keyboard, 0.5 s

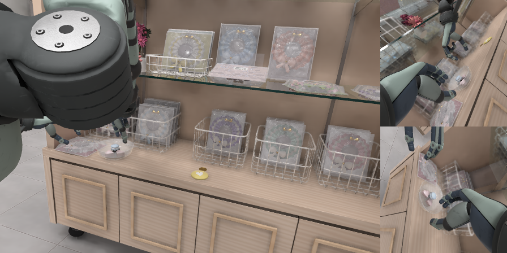R -196 293 782, 13 97 19, -50 -10 86, 40, tips 13 13 105, 20 66 106, 5 65 106, -8 34 55. L -351 301 771, 49 81 34, -65 59 -48, 31, tips 13 -17 105, 18 -61 105, 3 -61 106, -11 -61 102. Camera 397, 2 30 95, 100 -7 0

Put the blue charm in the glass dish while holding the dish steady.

esc
